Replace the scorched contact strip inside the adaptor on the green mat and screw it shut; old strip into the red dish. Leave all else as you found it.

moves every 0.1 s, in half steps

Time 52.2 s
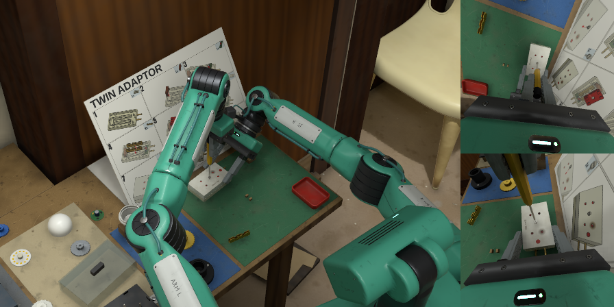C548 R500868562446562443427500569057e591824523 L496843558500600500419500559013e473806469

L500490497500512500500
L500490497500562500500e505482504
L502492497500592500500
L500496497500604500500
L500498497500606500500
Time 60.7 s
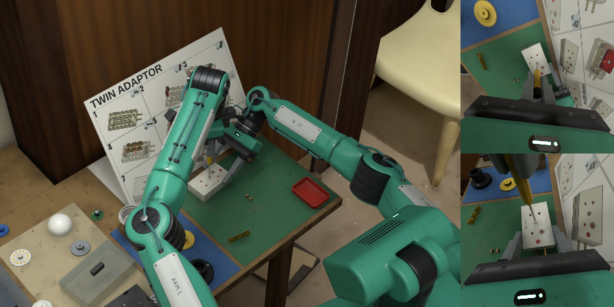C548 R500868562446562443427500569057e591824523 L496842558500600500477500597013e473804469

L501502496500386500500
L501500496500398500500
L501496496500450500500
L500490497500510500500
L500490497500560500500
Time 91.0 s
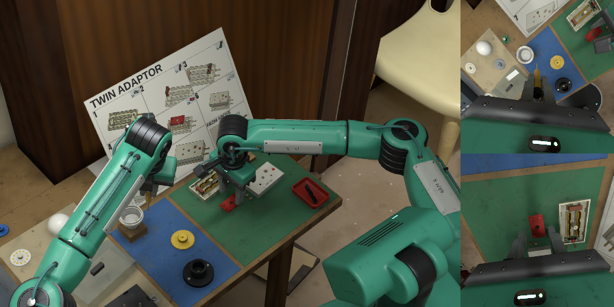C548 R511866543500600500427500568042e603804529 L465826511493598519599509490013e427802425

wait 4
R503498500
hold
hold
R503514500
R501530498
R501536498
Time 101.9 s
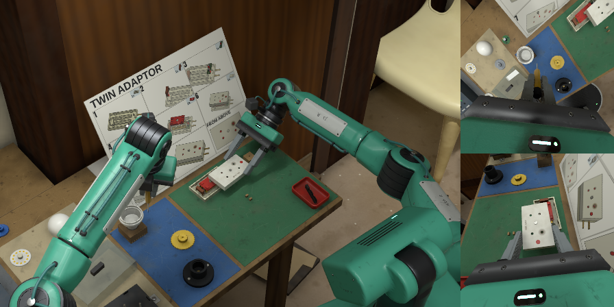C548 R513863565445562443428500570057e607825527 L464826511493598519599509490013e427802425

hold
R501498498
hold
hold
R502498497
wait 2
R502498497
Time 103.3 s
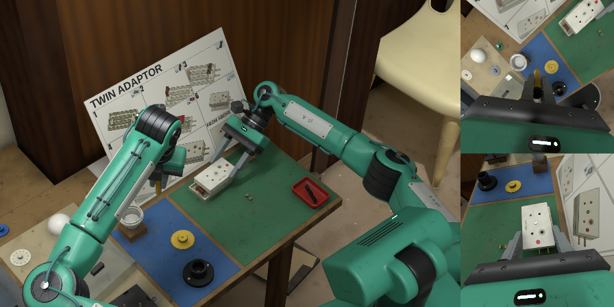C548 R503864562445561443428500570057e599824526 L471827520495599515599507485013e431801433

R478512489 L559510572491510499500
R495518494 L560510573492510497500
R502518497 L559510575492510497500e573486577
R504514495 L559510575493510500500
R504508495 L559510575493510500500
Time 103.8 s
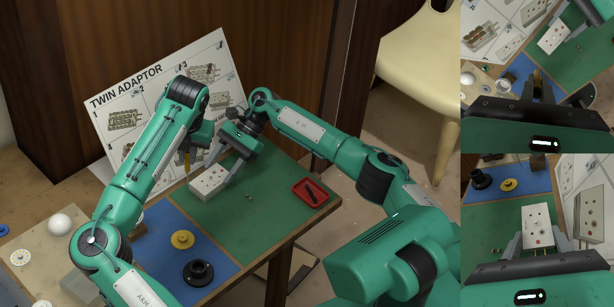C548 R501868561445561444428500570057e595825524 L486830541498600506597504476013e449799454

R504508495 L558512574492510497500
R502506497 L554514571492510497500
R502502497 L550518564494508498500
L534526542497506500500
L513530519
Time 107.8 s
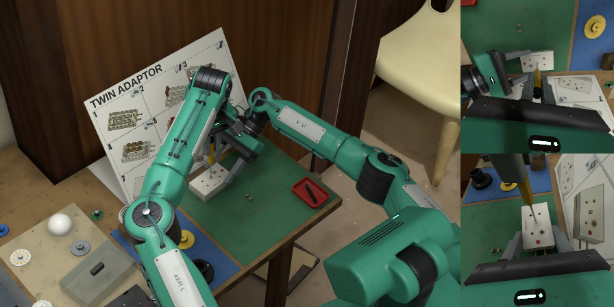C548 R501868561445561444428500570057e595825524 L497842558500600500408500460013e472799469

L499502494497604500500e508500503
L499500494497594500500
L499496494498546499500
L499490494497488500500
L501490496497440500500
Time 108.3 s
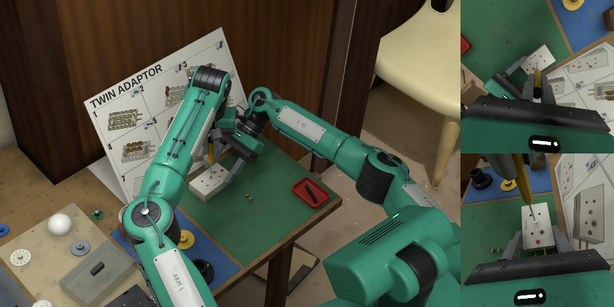C548 R501868561445561443428500570057e595824524 L497842557500600500400500496013e472799469

L502494497500408500500e510494507
L501498498500396500500
L498496499500394500500
L501498498500394500500
L501500498500394500500
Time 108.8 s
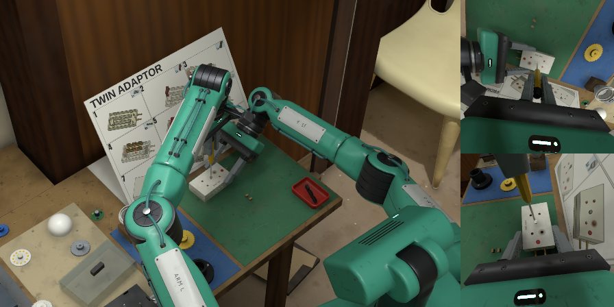C548 R501868561445561443428500570057e595825524 L497841558500600500439500421013e473799469

L501500498500394500500e509500504
L500498497500392500500
L500496497500392500500
L501498498500394500500
L501500498500394500500e509504504
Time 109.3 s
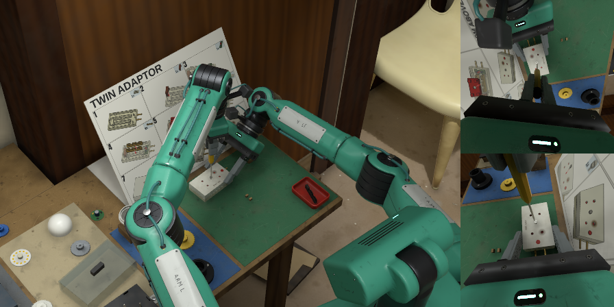C548 R501868561445561443428500570057e595825524 L498841558500600500543500410013e473800469

L500500497500394500500
L498498499500394500500
L498500499500394500500e507502500
L500498497500392500500
L500498497500400500500
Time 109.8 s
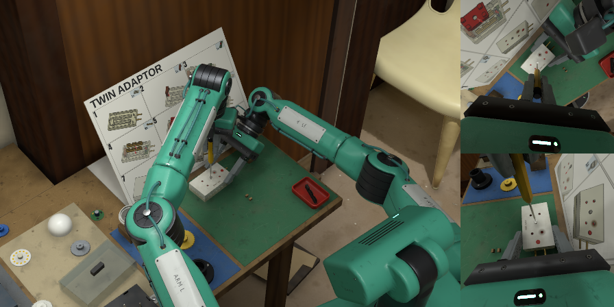C548 R501868561445561444428500570057e595825524 L497841558500600500599500487013e473800469

L502502497500438500500
L501504498500478500500
L498502499
L497500498
L500500497
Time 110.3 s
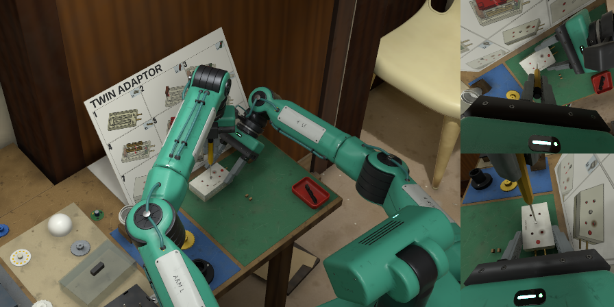C548 R501868561445561444428500570057e595825524 L497842558500600499600500505013e473801469

L505500496
L504502498
L500504497
hold
hold
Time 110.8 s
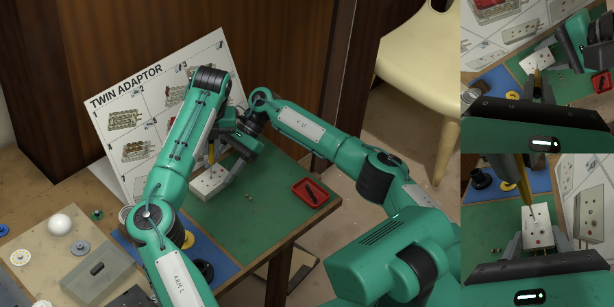C548 R501868561445561444428500570057e595825524 L497842558500600500600500505013e473802469

hold
L500502497500546500500
Re489500495 L500502497500592500500e506494502
L501502498500610500500
L501502498500612500500
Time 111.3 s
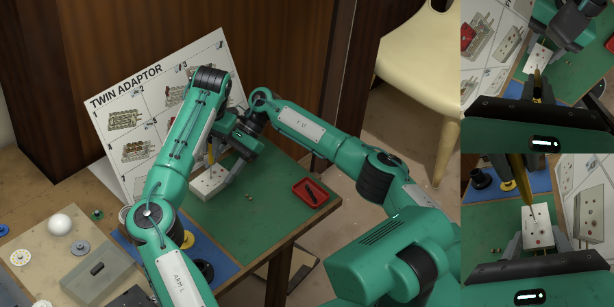C548 R501868561445561444428500570057e595824524 L497843558500600499583500444013e473801469

L502502497500612500500
L502502497500612500500e504496501
L501502496500612500500
L501502496500612500500
L501502496498612499500
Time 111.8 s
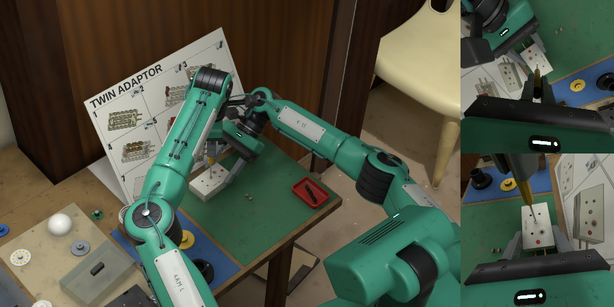C548 R501868561445561444428500570057e594824524 L497843558499600500504500400013e472800469

L501502496498612499500e506496505
L501502496498612499500
L501502496498612499500
L501502496497612500500
L501502496497612500500
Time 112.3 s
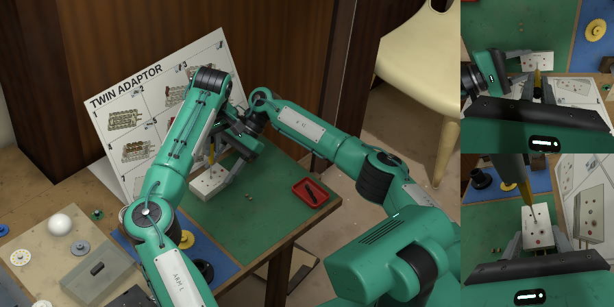C548 R501868561445561444428500570057e594824524 L497843558500600501415500447013e472799469

L499502494497610500500e508498503
L499500494498600499500
L499496494498550499500
L501490496497490500500
L501490496497438500500
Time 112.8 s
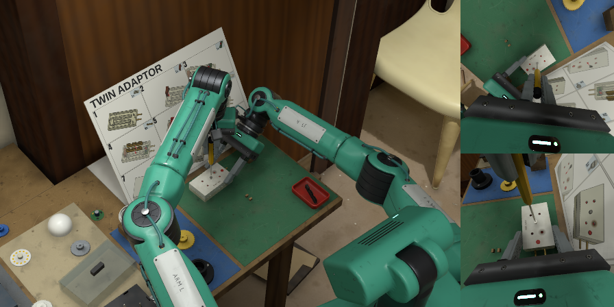C548 R501868561445561443428500570057e595825524 L497842557500600500400500496013e472799469

L502492497499406502500e512498504
L500498497500396500500e506496502
L501498498500394500500
L501498498500394500500
L501498498500394500500
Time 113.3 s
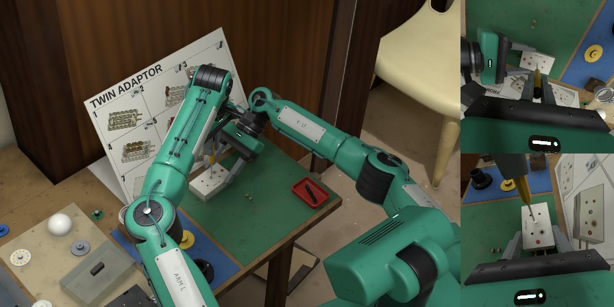C548 R501868561445561443428500570057e595825524 L498841557500600499439499421013e473799469

L498498499500394500500e506502499
L500498497500394500500
L501498498500394500500
L501500498500392500500
L498500499500392500500e508500503
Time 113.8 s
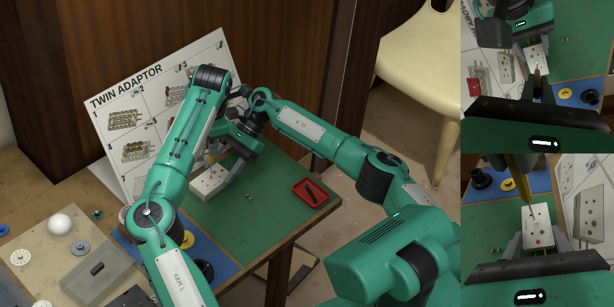C548 R501868561445561443428500570057e594824524 L498842558500600499543499410013e473800469

L500500497500394500500
L500496497500394500500
L501498498500394500500
L500498500500394500500
Re488500496 L498500499500400500500e506500502
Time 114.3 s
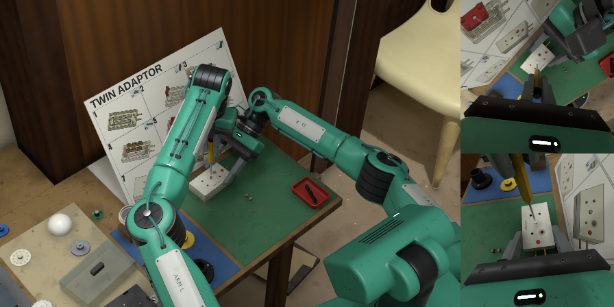C548 R501868561445561443428500570057e594824524 L497842558500600499599500487013e474801470

L501502498500436500500
L502502497
L500502497
L495500496
L500500497
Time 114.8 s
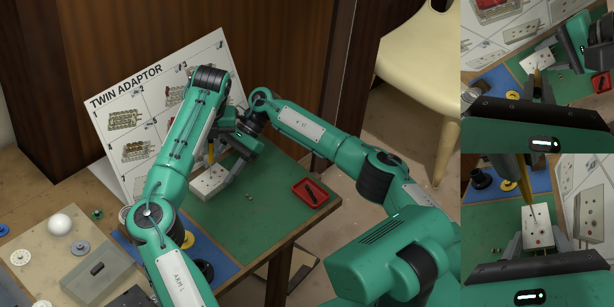C548 R501868561445561443428500570057e595824524 L497842558500600499600500506013e473801469

L504500498
L504502498
L500504497
hold
hold
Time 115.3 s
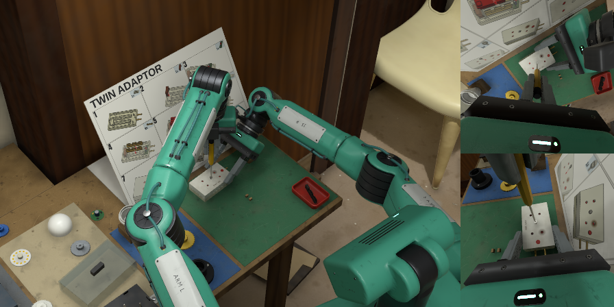C548 R501868561445561444428500570057e594824524 L497843558500600499600500506013e473801469

hold
L500502497500546500500
L500502497500592500500
L501502498500610500500
Re488502496 L501502498500612500500e504496501
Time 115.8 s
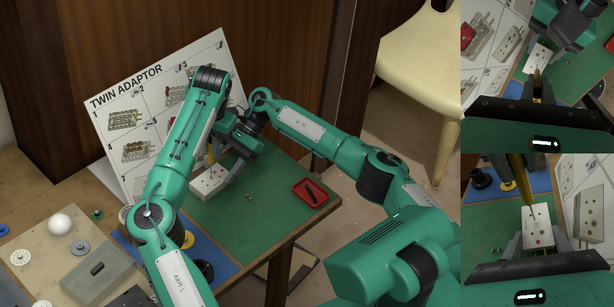C548 R501868561445561444428500570057e594824524 L497843558500600499583500445013e473801469

L502502497500612500500
L502502497500612500500
L502502497500612500500
L501502496498612499500e504496501
L501502496500612497500
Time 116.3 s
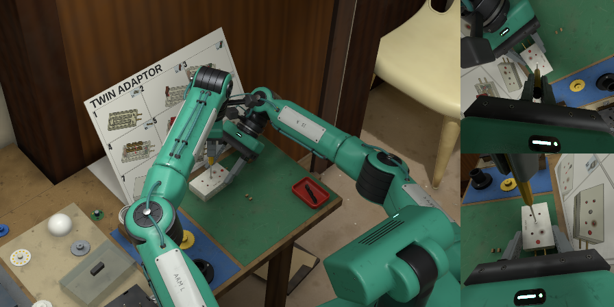C548 R501868561445561444428500570057e595824524 L497843558499600500494500400013e473800469

L501502496498612499500
L501502496498612499500
L501502496498614499500e506498502
L501502496498612499500
L501502496499612502500
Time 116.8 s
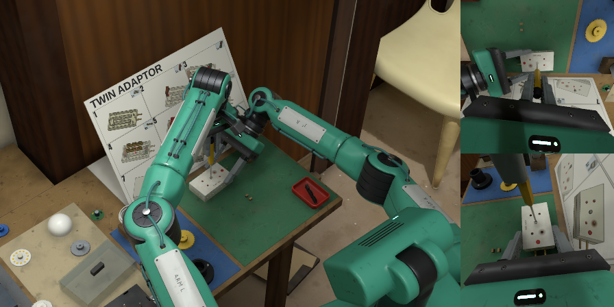C548 R501868561445561443428500570057e595825524 L497843558500600501410500455013e472799469

L501502496497612500500
L499500494497602500500e508498503
L499496494498550499500
L499490494498490499500
L501490496497440500500
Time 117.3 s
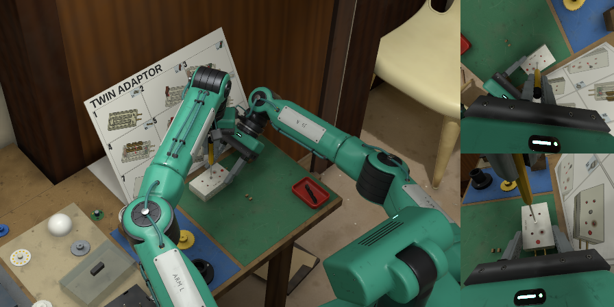C548 R501868561445561443428500570057e595825524 L497842557500600500400500496013e471798469

L502492497499408502500
L502498497500396500500e506500502
L500498497500394500500
L498498499500392500500
L501500498500392500500
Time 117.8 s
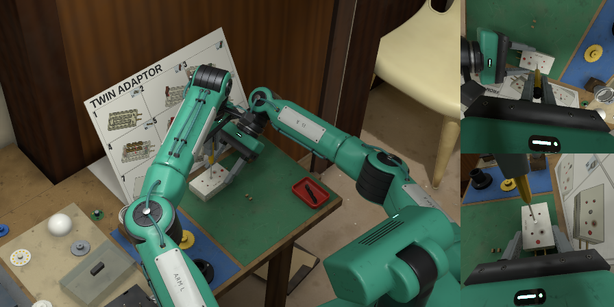C548 R501868561445561443428500570057e595824524 L497842557500600499448500415013e472799469

L501500498500394500500e508498503
L501498498500394500500
L500496500500394500500
L501500498500394500500
L501500498500392500500
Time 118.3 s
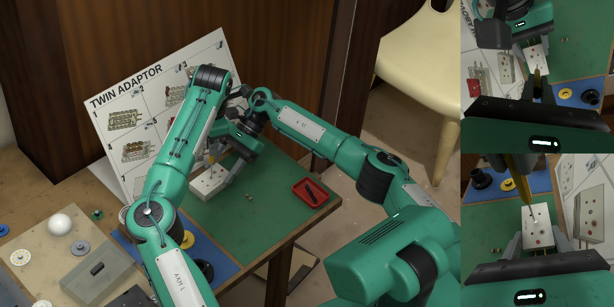C548 R501868561445561443428500570057e594824524 L498842558500600499534499406013e473799469

L500498497500392500500e508502503
L500498497500394500500
L498498499500394500500
L498498499500394500500
L500500497500400500500e506500502
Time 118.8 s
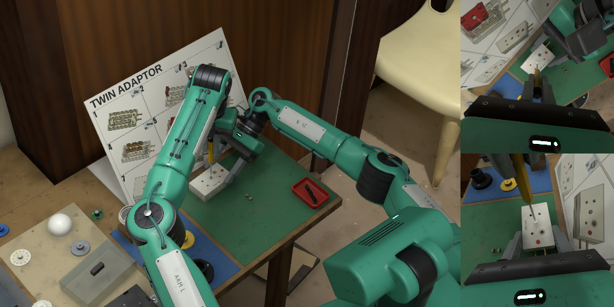C548 R501868561445561443428500570057e595825524 L497842558500600499599500487013e473801470

L502502497500438500500
L502504497500478500500
L498504496
L494500498
L498500499
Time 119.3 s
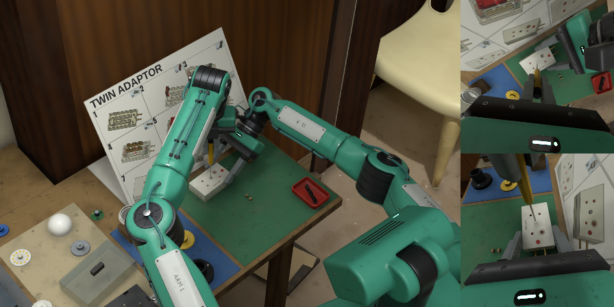C548 R501868561445561443428500570057e595824524 L497842558500600499600500506013e473800469

L506500499
L506502499
L500504497
hold
hold
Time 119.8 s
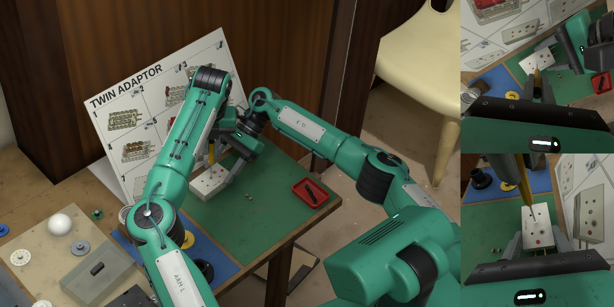C548 R501868561445561443428500570057e595824524 L497843558500600500600500506013e473801469

hold
L500502497500546500500
L500502497500592500500
L500502497500610500500
L502502497500612500500e506496502
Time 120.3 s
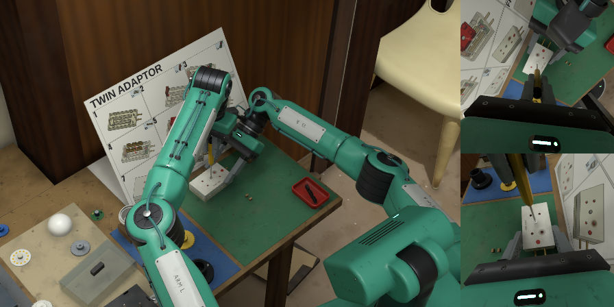C548 R501868561445561443428500570057e595824524 L497843558500600500583500445013e473801469

L502502497500612500500
L501502496500612500500
L501502496500612500500
L501502496498612499500e506498502
L501502496498612499500
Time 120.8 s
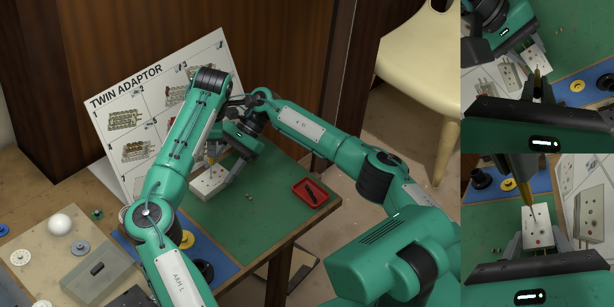C548 R501868561445561443428500570057e594824524 L497843558500600500504500400013e472800469

L501502496498612499500
L501502496497614500500
Re488500496 L501502496497612500500e508496503
L501502496498612499500
L499502494498612499500
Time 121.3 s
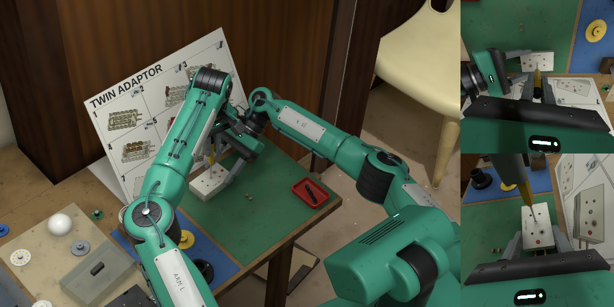C548 R501868561445561443428500570057e595824524 L497843558500600501410500456013e472799469

L501502496497612500500
L501500496497602500500e511498505
L501496496498550499500
L499490494498490499500
L501490496498440499500
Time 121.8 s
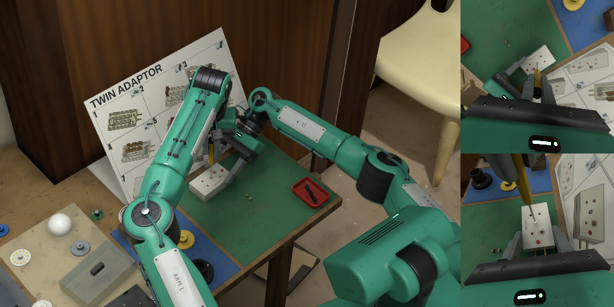C548 R501868561445561443428500570057e595824524 L497842557500600500400500496013e472799469

L501492498500408500500e511496505
L501498498500396500500e509500504
L500498497500394500500
L500498497500394500500
L501498498500392500500e509500504
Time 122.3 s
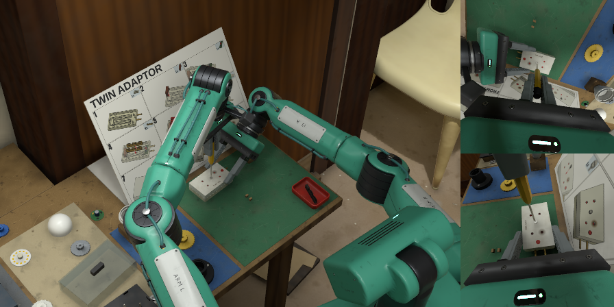C548 R501868561445561443428500570057e595824524 L498842557500600500447500415013e472799469

L501498498500392500500
L501498498500394500500
L500500497500394500500
L498500499500394500500e509502504
L498500499500394500500
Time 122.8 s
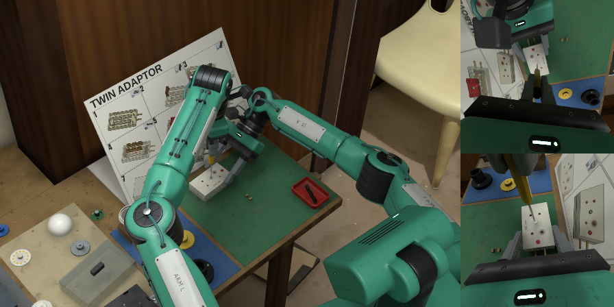C548 R501868561445561443428500570057e595824524 L497842558500600499543500410013e473799469

L500498500500394500500
L501498498500394500500e509504501
L500498497500392500500
L500498497500392500500
L500500497500400500500e508502503
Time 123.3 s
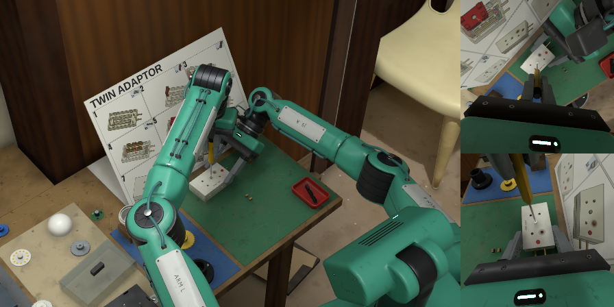C548 R501868561445561443428500570057e595824524 L497842558500600499599500488013e473800470

L502502497500438500500
L501502498
L498504496
L495500496
L500500497500498500500
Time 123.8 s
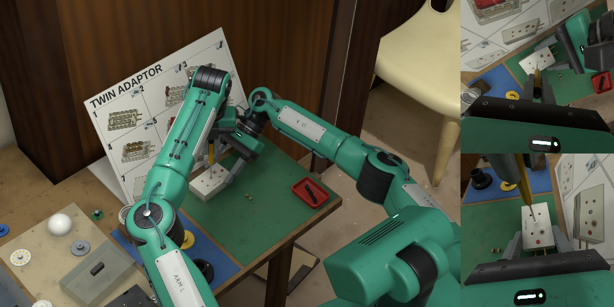C548 R501868561445561443428500570057e595824524 L497843558500600499600500506013e473801469

L504500498
L504500498502500501500
L500502497
hold
hold
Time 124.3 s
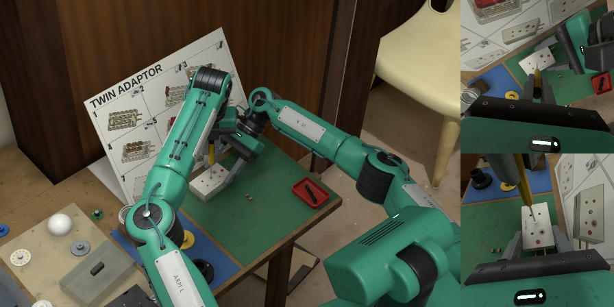C548 R501868561445561443428500570057e595824524 L497843558500600500600500506013e473801469

hold
L500502497500546500500
L501502498500594500500
L501502498500612500500e508496503
L501502498500612500500
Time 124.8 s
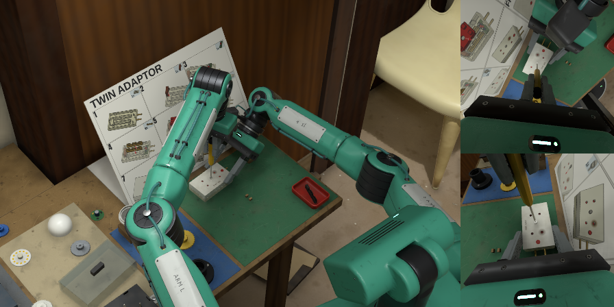C548 R501868561445561443428500570057e595824524 L497843558500600500588500453013e473800469

L501502498500612500500
L502502497500612500500
L502502497500612500500e504496501
L501502496498612499500
L501502496498612499500
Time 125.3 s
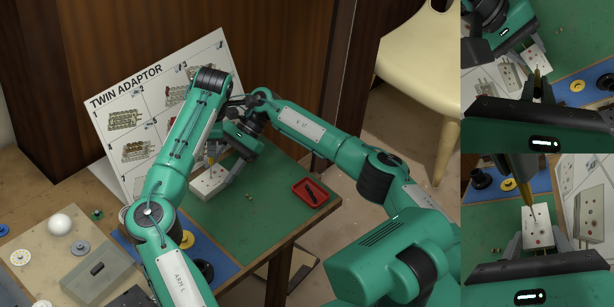C548 R501868561445561443428500570057e595825524 L497843558499600500494500400013e473799469

L501502496498612499500
L501502496498612499500e504500501
L501502496498612499500
L501502496498612499500
L501502496498612499500e504498501
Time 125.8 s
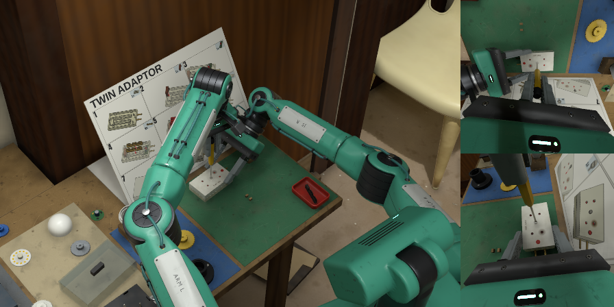C548 R501868561445561443428500570057e595824524 L497843558500600501411500455013e472799469

L501502496497612500500
L501500496497602500500
L501496496497550500500
L499490494498490499500
L501490496498440499500
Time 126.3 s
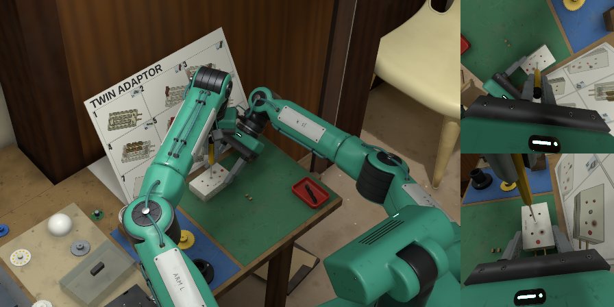C548 R501868561445561443428500570057e595824524 L497842557500600500400500496013e472798469

L500492497498408499500e510498503
L501498498500396500500e509498504
L501498498502394501500
L502498497500394500500
L500498497500394500500
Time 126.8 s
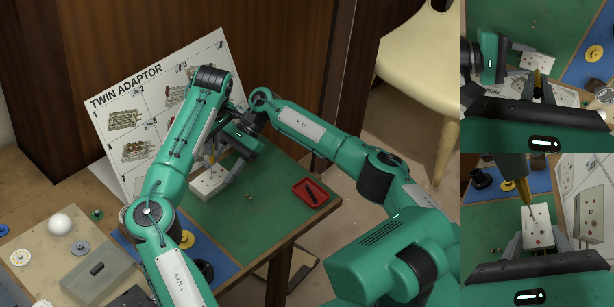C548 R501868561445561443428500570057e595824524 L498842557500600500439500421013e472799469

L498498499500394500500e509502504
L501500498500392500500
L501498498500392500500e509502501
L501500498500394500500
L498498499500394500500
